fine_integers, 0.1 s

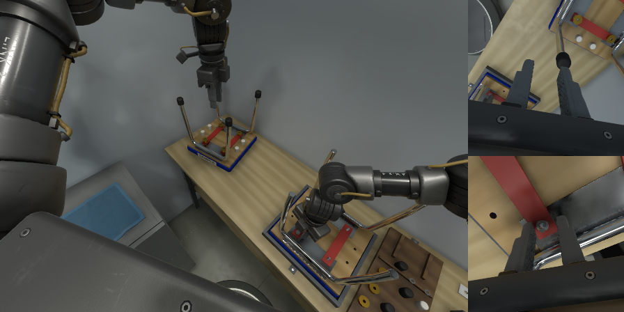R 415 -129 80, 0 0 -100, -70 -72 0, 26. L 601 250 410, 0 -1 -100, 100 -2 0, 29. Base. Camera 124 26 753, 61 21 -76, 32 -95 0
41470,-12868,8038,-29075,11838,-24,2623,60132,25006,40960,22348,21991,-76,2927,0,0,0

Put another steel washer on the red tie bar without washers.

41254,-16776,8999,-28253,13708,-28,2623,60103,24956,40989,22348,21993,-67,2927,-1,0,1
